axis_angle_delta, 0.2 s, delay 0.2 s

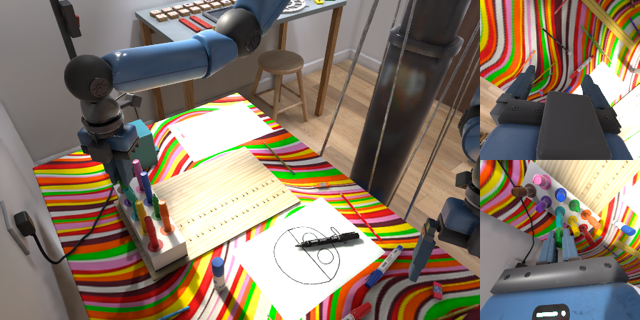R 673 -305 205, 0 0 -100, -47 88 0, 15. L 507 281 233, 34 9 -94, 26 -97 0, 94. Base. Camera 905 205 711, -57 -47 -67, -64 77 0

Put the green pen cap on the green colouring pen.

right position: -0.3 0.1 -1.0; rotation: -0.21 -0.97 -0.09 0.1; gripper: 0.6
base: 0.0 0.0 0.0
